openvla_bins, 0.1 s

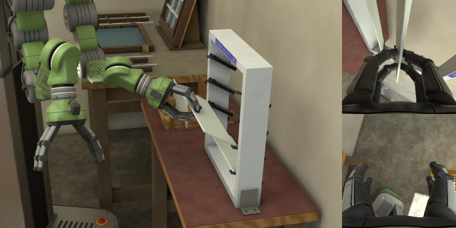R -243 114 1195, 9 100 -1, -86 7 -50, 126, tips 18 -74 147, 18 74 147, -18 74 147, -18 -74 147. L 71 -11 1440, 89 45 -8, 41 -87 -28, 0, tips 18 7 145, 18 -8 146, -18 -8 145, -18 6 146. Base. Camera 1557, 0 -90 -43

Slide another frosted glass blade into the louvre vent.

128 128 128 128 128 128 255 128 128 128 128 128 128 128 128 128 128 128 128 133 131 130 128 128 128 0 128 128 128 128 128 128 128 128 128 128 128 128 128 128 128
